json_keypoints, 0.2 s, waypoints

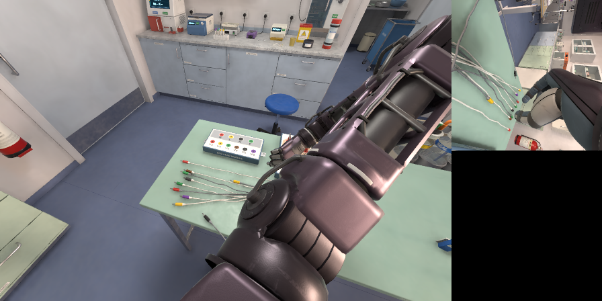R 162 -457 1001, 70 6 -71, -8 100 0, 8, tips 12 25 104, 13 54 105, 5 37 62, -8 34 55, -18 33 50. Base. Head -56 48. Camera 93 -70 1447, 37 -56 -74, -83 -55 0
{"arm": {"points": [77.7, -463.5, 1086.1, 163.3, -470.9, 1001.2, 161.2, -442.8, 1001.2], "thumb": [12.3, 24.7, 104.4], "index": [12.7, 53.9, 105.3], "middle": [5.2, 36.9, 62.0], "ring": [-8.1, 34.3, 55.0], "little": [-18.3, 32.6, 50.0]}, "base": [0.0, 0.0, 0.000], "head": [-0.986, 0.830]}

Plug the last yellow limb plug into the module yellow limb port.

{"arm": {"points": [77.2, -463.2, 1086.3, 163.0, -470.8, 1001.5, 160.8, -442.4, 1001.5], "index": [12.4, 54.3, 105.3], "middle": [5.2, 36.9, 61.4], "ring": [-8.1, 34.3, 54.7], "little": [-18.1, 32.6, 50.1]}, "base": [3.5, 6.9, 0.093]}
